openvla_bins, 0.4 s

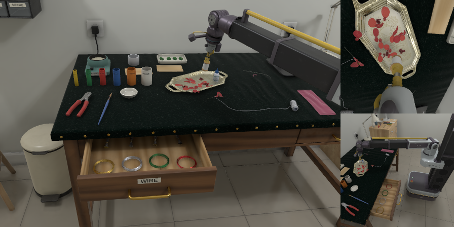R 158 -227 1259, -17 74 65, -37 -66 65, 0. Camera 695, 4 -85 -53

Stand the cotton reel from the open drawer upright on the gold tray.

141 125 170 104 138 111 0
